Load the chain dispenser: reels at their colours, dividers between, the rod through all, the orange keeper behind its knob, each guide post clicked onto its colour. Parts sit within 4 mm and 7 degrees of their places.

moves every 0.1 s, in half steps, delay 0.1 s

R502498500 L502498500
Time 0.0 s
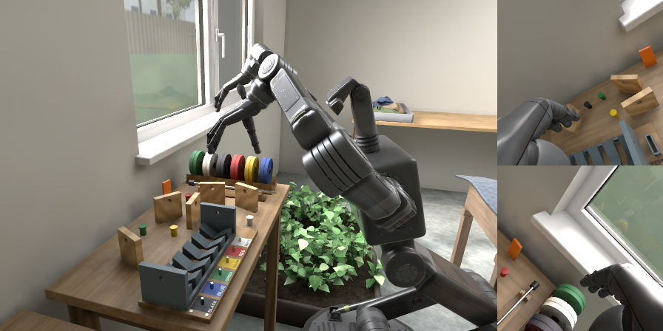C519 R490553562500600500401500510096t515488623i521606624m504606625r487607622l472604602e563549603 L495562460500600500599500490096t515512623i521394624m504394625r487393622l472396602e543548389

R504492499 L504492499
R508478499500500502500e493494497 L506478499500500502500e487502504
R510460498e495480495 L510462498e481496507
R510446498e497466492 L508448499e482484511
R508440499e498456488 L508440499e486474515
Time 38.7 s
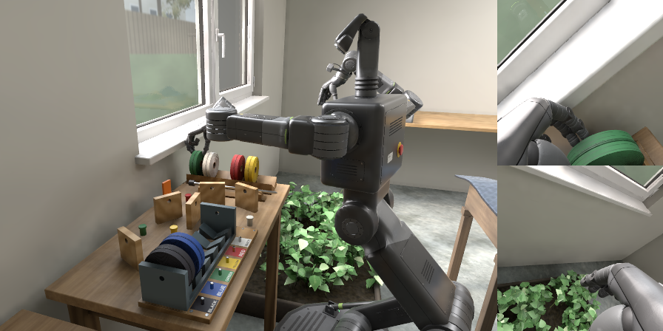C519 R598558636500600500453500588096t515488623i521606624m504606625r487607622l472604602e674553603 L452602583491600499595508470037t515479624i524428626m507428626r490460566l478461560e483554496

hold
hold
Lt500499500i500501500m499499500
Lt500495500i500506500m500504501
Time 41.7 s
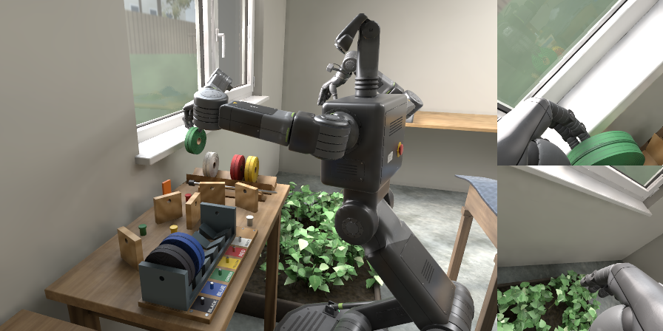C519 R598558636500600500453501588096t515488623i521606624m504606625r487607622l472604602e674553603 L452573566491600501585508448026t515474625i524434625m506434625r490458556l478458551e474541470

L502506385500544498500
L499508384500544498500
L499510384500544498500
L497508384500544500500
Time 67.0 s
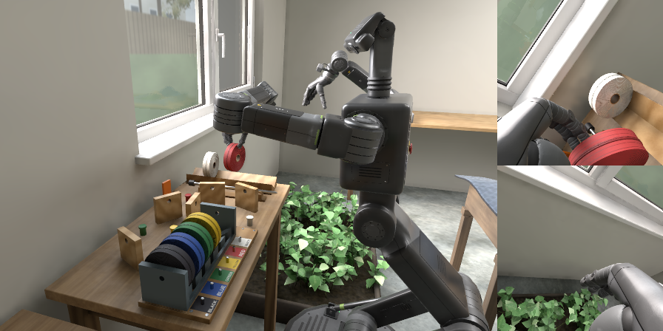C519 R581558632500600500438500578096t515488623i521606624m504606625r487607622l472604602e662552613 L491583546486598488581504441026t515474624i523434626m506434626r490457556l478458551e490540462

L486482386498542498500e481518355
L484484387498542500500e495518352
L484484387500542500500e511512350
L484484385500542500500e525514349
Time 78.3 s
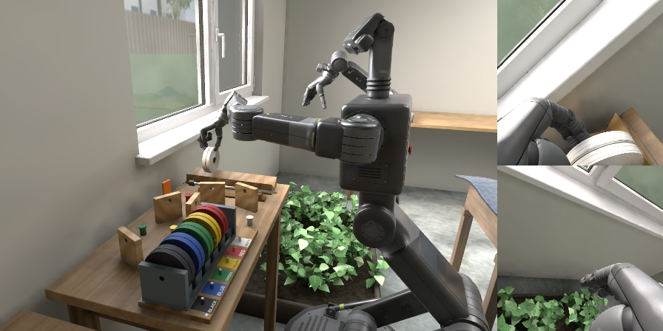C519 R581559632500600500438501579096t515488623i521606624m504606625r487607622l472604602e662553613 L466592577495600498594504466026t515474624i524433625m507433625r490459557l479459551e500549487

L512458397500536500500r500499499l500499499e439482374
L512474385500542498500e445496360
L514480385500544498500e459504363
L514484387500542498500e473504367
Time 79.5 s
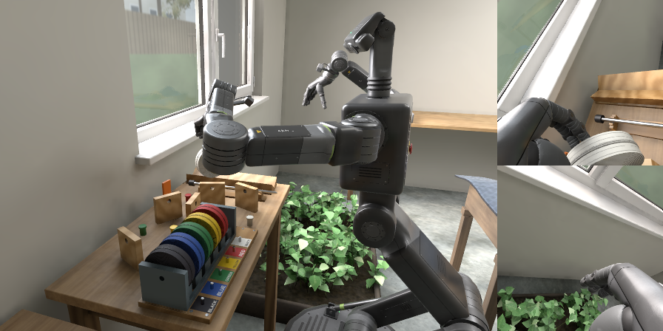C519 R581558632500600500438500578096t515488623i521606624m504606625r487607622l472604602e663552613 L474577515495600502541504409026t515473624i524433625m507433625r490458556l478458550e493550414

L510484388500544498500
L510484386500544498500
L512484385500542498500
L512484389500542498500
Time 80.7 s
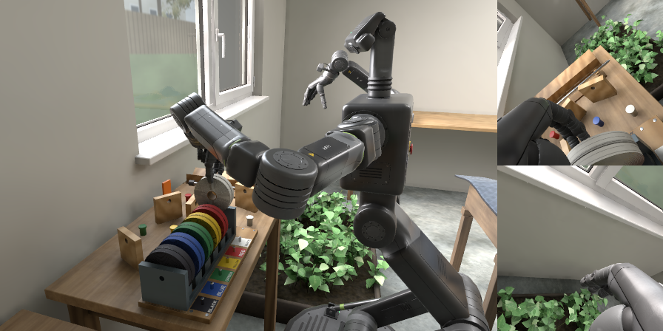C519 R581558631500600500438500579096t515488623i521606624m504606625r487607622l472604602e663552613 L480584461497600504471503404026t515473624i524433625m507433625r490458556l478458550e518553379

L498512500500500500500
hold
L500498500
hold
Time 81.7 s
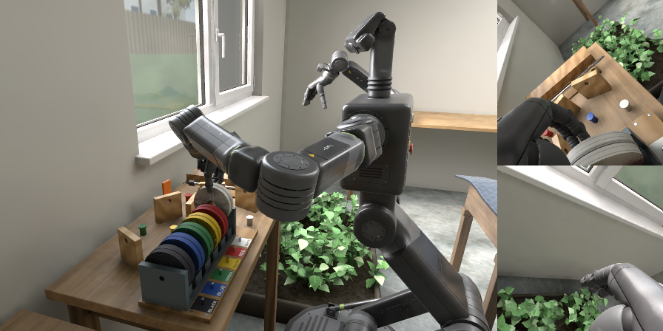C519 R581558632500600500438500579096t515488623i521606624m504606625r487607622l472604602e663552613 L480589461498600504470503405026t515473624i524433625m507433625r490458556l478458550e518554379

L500516504500498500500
L502532508
L502546508498496500500
L502544508
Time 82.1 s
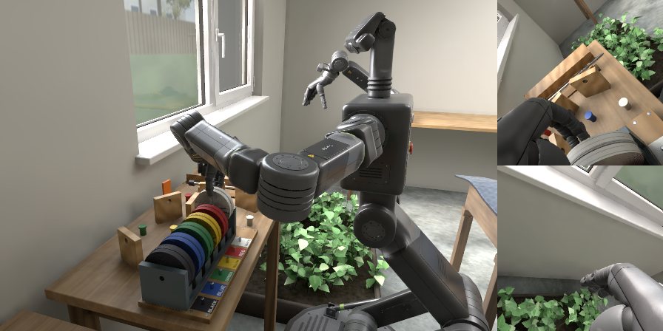C519 R581558632500600500438500579096t515488623i521606624m504606625r487607622l472604602e662552613 L480594462497600504472503404026t515473624i524433625m507433625r490458556l478458550e519555379

L500538504
L500528502
L500514500
L500506500
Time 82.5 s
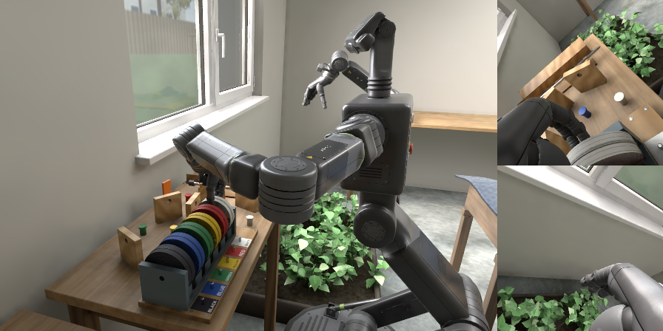C519 R581558632500600500438500579096t515488623i521606624m504606625r487607622l472604602e662552613 L480600463497600503472503404026t515473624i524433625m507433625r490458556l478458550e519556379

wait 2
Lt501494498i500504499m500503499
L498502500t501500500i500500501m500501500
Lt500501500i500499500m500499500
Lt500501500i500498500m500498500
Lt500502500i500498499m500497500
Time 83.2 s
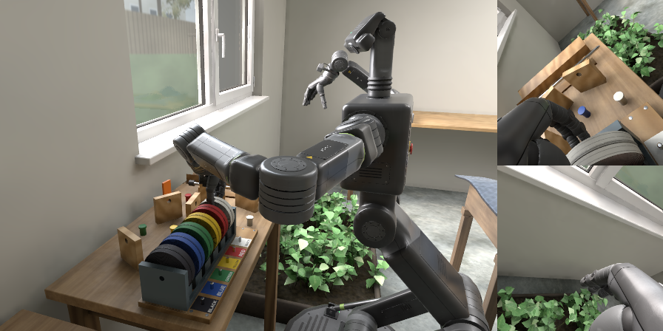C519 R581558632500600500438500579096t515488623i521606624m504606625r487607622l472604602e663552613 L480600463497600503472503404029t515476624i524432626m507431625r490458556l478458550e519556379

Lt500502500i500497500m500497500
Lm500499500
L500486500i500499500
L498462502500498500500
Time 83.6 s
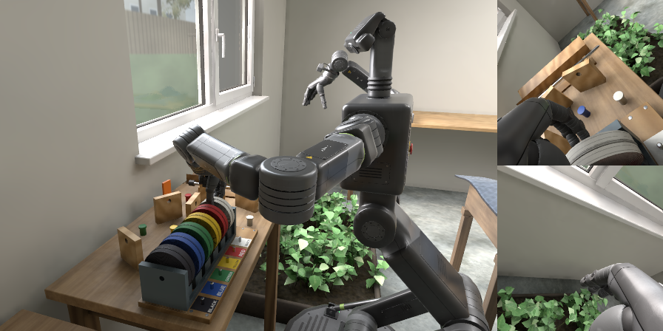C519 R581558632500600500438500579096t515488623i521606624m504606625r487607622l472604602e663552613 L480601463497600503472503404033t515477624i524429626m507429625r490458556l478458550e519556379

L494448504500490502500i500499500
L486452510500478502500r500502503l500501501
L481470517500466504500m500499500r500502506l500502505e500488498
L477490521500458504500l500501504
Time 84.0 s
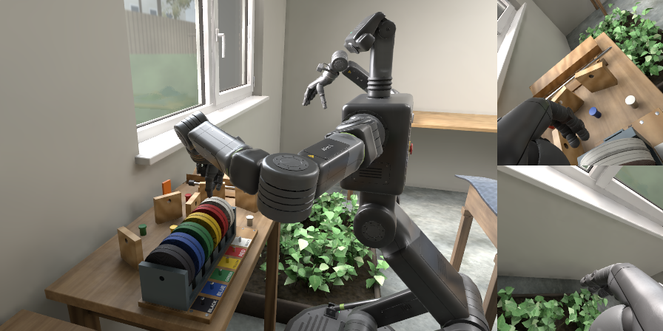C519 R581558632500600500438500579096t515488623i521606624m504606625r487607622l472604602e662553613 L478592465495600503485502401034t515477624i524428626m507429625r490459559l478460552e519554379

L475502521498456504500l501501506
L475506521500458502500r500500502
L475506521500458504500r500500502l501501504
L475506521500456504500r500500502l500500502
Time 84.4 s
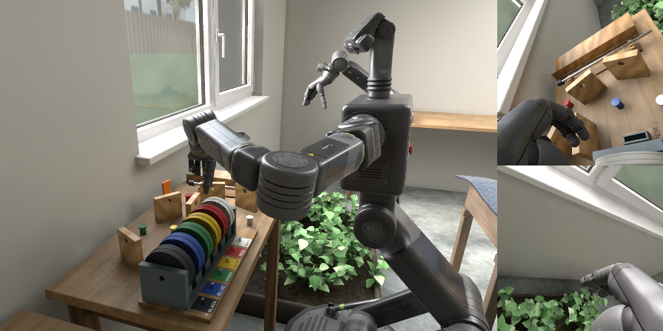C519 R581558632500600500438500579096t515488623i521606624m504606625r487607622l472604602e662553613 L474592468493600501510502401034t515477624i524428626m507428625r490460563l479461558e518554379

L475506521500456504500r500500502
L475506521500456504500r500500502
L475506521500458504500
L477506521498456504500
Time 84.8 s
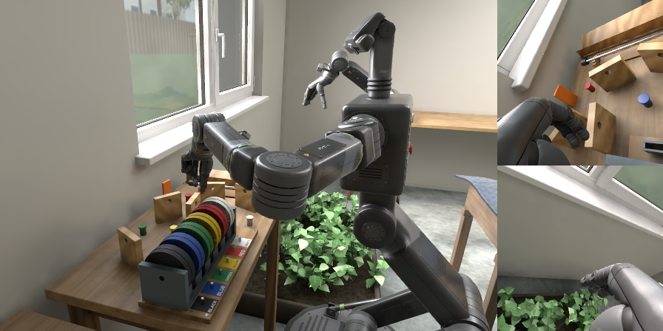C519 R581558632500600500438500579096t515488623i521606624m504606625r487607622l472604602e662553613 L468594472490599498541502409034t515477624i524428626m507428625r490460566l479461559e515555382

L475506521498456504500
L475504521500456504500
L475504521500456504500
L475506519500456504500
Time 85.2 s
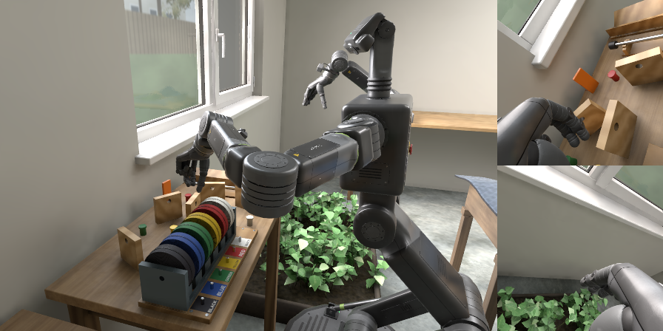C519 R581558632500600500438500579096t515488623i521606624m504606625r487607622l472604602e662553613 L464595476489599494566503425034t515477624i524428626m507428625r490460566l479461559e510556387

L475506519498456504500e465504539
L475506521498456504500
L475504521498456504500
L475506521498458502500
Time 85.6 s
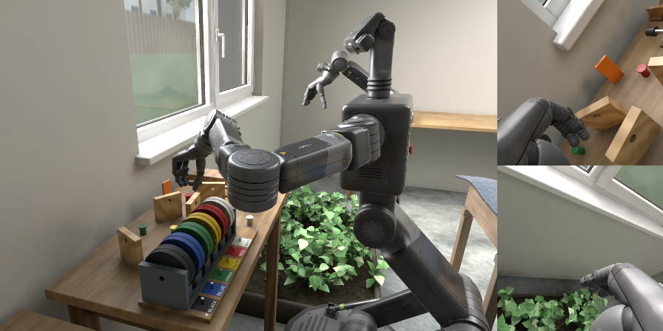C519 R581558632500600500438500579096t515488623i521606624m504606625r487607622l472604602e662553613 L459596480489599491583504444034t515477624i524428626m507428625r490460566l479461559e505557393

L473506521496458502500
L473506521496456500500
L475506521496456500500
L475506521496458500500
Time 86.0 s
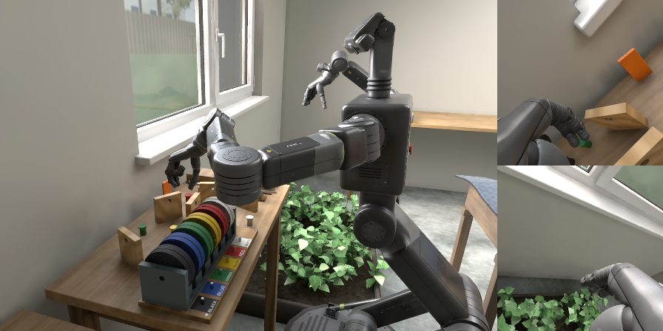C519 R581558632500600500438500579096t515488623i521606624m504606625r487607622l472604602e662553613 L454597484492599486595504470034t515477624i524428626m507428625r490460566l479461559e498559404

L475504521496458502500
L475504519496458502500e474498569
L475506519496458502500
L473506519496456500500
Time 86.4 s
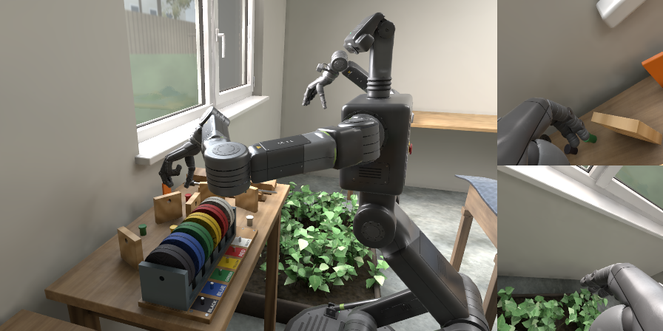C519 R581558632500600500438500578096t515488623i521606624m504606625r487607622l472604602e662552613 L449598488496598481600504502034t515477624i524428626m507428625r490460566l479461559e491560420

L473506519496456500500
L475506519494456500500
L475506519494458500500
L475506519496458502500e491486572
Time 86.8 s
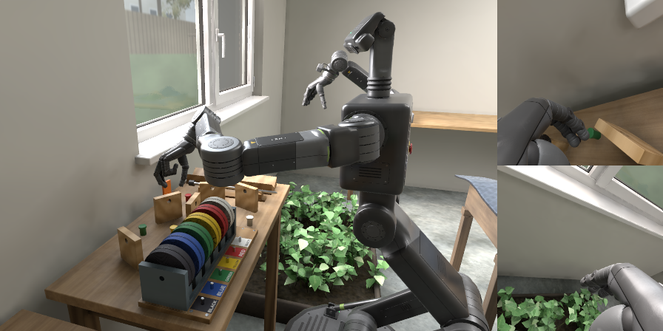C519 R581558632500600500438500579096t515488623i521606624m504606625r487607622l472604602e662552613 L445600491502597478596504527034t515477624i524428626m507428625r490460566l479461559e489561431

L475504517496458502500e492472568
L475504517496458502500e496468568
L478512513498466500500e498478562
L484522509498476500500e502486544
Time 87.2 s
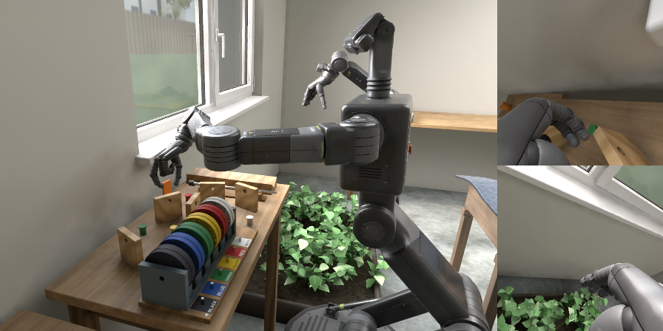C519 R581559632500600500438500579096t515488623i521606624m504606625r487607622l472604602e662553613 L440601495508597476585506553034t515477624i524428626m507428625r490460566l479461559e487557444

L492526502500486502500e501494524
L498516500500494502500
hold
hold
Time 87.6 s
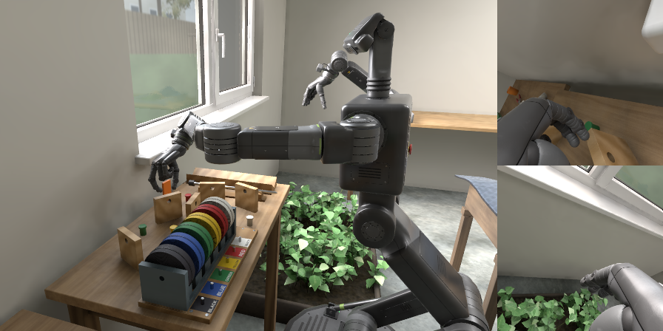C519 R581558632500600500438500579096t515488623i521606624m504606625r487607622l472604602e662553613 L438605496509597477580507560034t515477624i524428626m507428625r490460566l479461559e487555451

hold
L500498498
Lt500501500
Lt500504501i499495501m499504498
Lt500514502i497484502m498516488
Lt500525501i495473500m499527468
Lt500528498i494473497m500522459
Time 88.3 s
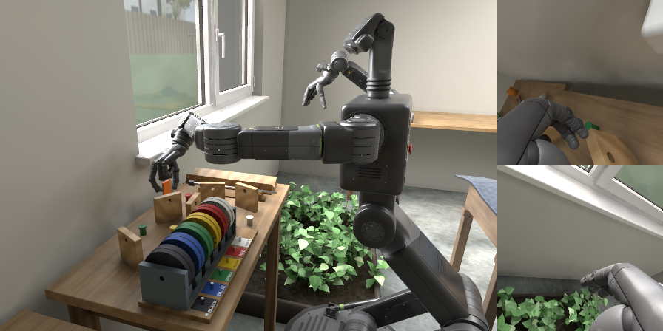C519 R581558632500600500438500579096t515488623i521606624m504606625r487607622l472604602e662553613 L438605496509597477580507560040t515483625i523421627m505435620r490460566l479461559e487555451

Lt500520496i494483496m501510469
Lm501501483
Lm501500493
Lm500500496
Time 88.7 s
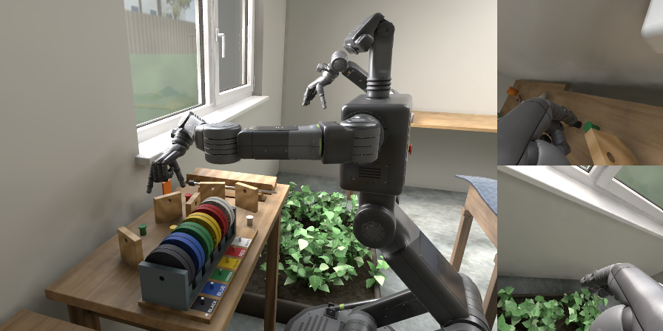C519 R581558632500600500438500579096t515488623i521606624m504606625r487607622l472604602e662553613 L438605496509597477580507560071t515511623i515394624m506457577r490460566l479461559e487555451

Lt501501500
hold
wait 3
L502516500
L502534500
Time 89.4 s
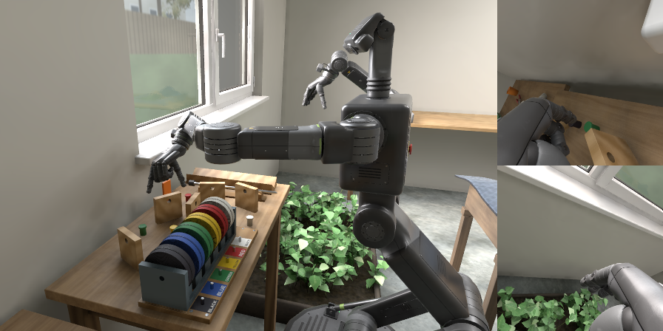C519 R581558632500600500438500579096t515488623i521606624m504606625r487607622l472604602e662553613 L438605496509597477580507560072t515513623i515394624m506457574r490460566l479461559e487555451

L502546500
L500540498
L500524498
L500508498
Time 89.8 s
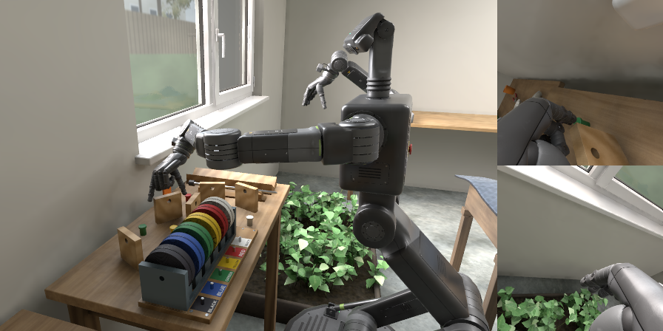C519 R581559632500600500438500579096t515488623i521606624m504606625r487607622l472604602e662553613 L439614497509597476580507560072t515513623i515394624m506457574r490460566l479461559e488560452

hold
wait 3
L502498496
hold
hold
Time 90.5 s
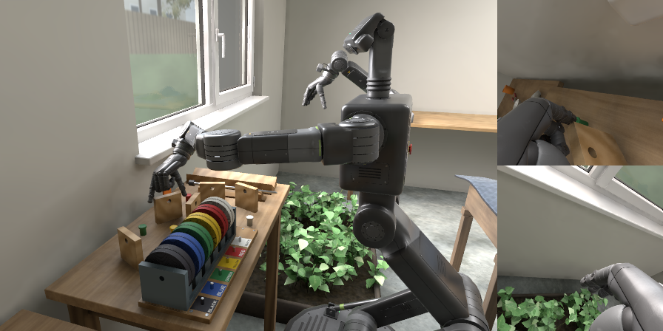C519 R581558632500600500438500579096t515488623i521606624m504606625r487607622l472604602e662553613 L439614496509597477580507560072t515513623i515394624m506457574r490460566l479461559e488560451

L500498496
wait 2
Lt500497501i500501500
Lt500489502i500505502
hold
